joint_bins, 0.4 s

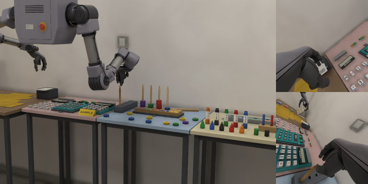R joints 3 8 118 47 -81 -41, 473 -168 192, 17 23 -96, 58 76 28, 23, tips 15 28 124, 22 66 125, 5 66 126, -11 40 66, -27 38 59. L joints -25 76 120 40 -45 43, 439 462 243, 0 0 -100, -100 0 0, 48, tips 15 -15 124, 23 -78 125, 5 -78 125, -11 -40 66, -27 -38 59. Torso joints 531. Base. Camera -1507 -1339 526, 87 46 -17, 47 -88 1

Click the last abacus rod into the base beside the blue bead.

122 124 95 131 154 98 35 128 132 128 128 124 128 128 124 128 128 128 128 128 128 128 129 127 128 128 127 127 127 128 128 128 128 128 128 128 128 128 128 128 128 128 128 128 128 128 128 128
